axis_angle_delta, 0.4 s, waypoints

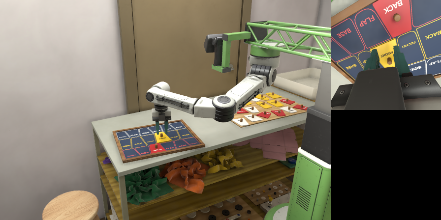R 474 504 77, 0 1 -100, 36 93 1, 33. Base. Camera -736 1030 762, 84 -38 -39, -42 -91 -3

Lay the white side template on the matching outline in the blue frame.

position: 6.2 -9.6 0.1; rotation: -0.01 0.00 -1.00 24.4
base: 0.0 0.0 0.0
